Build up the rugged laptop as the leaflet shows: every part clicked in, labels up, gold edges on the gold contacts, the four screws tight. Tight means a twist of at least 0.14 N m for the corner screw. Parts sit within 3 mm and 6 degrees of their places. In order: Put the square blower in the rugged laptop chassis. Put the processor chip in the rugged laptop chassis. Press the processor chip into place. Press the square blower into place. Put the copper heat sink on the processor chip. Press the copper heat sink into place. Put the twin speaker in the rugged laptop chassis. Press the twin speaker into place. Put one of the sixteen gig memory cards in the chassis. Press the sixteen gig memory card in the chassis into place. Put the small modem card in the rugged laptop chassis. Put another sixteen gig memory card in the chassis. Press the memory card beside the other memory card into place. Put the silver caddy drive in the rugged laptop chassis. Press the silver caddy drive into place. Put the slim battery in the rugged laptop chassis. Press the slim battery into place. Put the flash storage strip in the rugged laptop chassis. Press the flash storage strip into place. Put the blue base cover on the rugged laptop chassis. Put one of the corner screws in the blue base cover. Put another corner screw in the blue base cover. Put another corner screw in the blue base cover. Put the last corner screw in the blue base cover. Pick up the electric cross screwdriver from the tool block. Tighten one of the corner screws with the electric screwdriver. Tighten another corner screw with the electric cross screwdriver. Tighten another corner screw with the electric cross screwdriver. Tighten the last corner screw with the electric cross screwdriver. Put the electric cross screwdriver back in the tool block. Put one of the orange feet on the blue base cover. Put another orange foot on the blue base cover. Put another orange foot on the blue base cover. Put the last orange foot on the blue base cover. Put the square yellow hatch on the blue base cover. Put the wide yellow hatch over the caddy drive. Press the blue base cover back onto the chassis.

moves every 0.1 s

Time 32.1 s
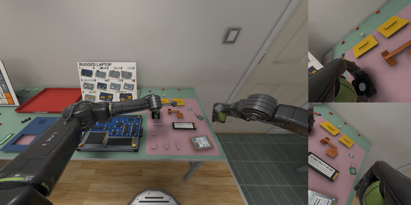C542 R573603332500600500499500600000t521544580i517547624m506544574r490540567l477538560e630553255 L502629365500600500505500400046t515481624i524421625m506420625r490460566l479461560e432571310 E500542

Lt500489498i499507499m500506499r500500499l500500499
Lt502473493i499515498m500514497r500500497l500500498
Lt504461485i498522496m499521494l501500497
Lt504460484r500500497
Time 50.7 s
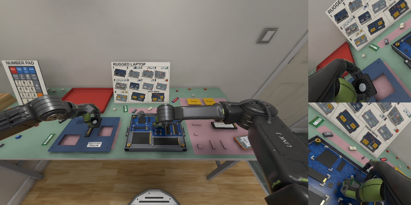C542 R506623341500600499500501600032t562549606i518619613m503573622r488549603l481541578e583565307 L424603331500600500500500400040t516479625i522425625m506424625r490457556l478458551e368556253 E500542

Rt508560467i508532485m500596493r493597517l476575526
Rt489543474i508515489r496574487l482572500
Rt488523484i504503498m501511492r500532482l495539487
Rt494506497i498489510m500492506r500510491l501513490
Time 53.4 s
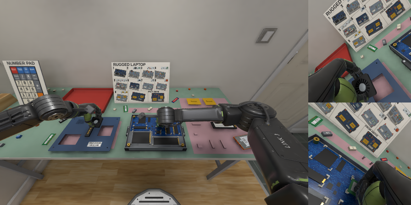C542 R506625343499600502500498600000t521544581i518545624m506544575r490540566l478539559e583567308 L427603332500600500493500400040t515479624i523425625m506424625r490457556l478458551e369556256 E500542

R508482497498499499500i498511503 L540508516495528501500
R517470498i499506502 L542507515495528502500
R531472494i500499500 L543506513496529502500
R543481491i501496499 L542507512497529502500
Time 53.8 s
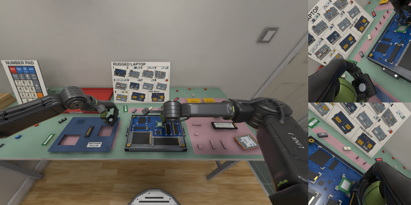C542 R514617341500600500500500600000t521544580i516552626m506544575r490540566l478539559e591561304 L444607338496600493453492412040t515479624i523425625m506424625r490457556l478458551e376559271 E500542

R549485491499500500500 L541508513497529502500e525502538
R549487491 L541508513497528503500e530502539
R549488491 L540507514497528504500
R549488492499500499500 L541507513498529504500
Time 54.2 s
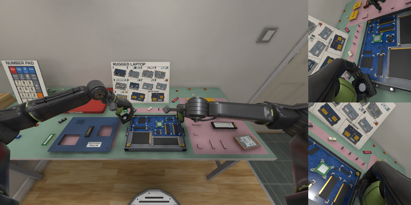C542 R534611338500600500500500600000t521544580i517548625m506544575r490540566l478539559e609557291 L461611345487599491421485440040t515479624i523425625m506424625r490457556l478458551e388561288 E500542

R549488491 L541508513498529504500
R548487491499499500500 L539509512499529504500
R548487491 L532516510499528504500
R548487491 L524522507500526503500
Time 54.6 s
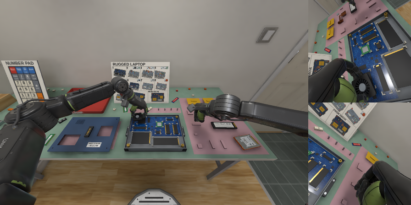C542 R555606334501600498499502600000t521544580i517548625m506544575r490540566l478539559e623554273 L477616350478597496405478479040t515479624i523425625m506424625r490457556l478458551e406564302 E500542

R547487492499500500500 L513516503500516502500
R544488492
R526492494
R508496497
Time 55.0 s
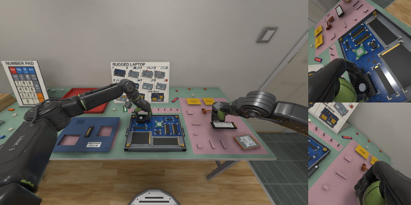C542 R573602332501600498499502600000t521544580i517548625m506544575r490540566l478539559e630553256 L480620352476597499403475493040t515479624i523425625m506424625r490457556l478458551e411566305 E500542

hold
hold
hold
hold
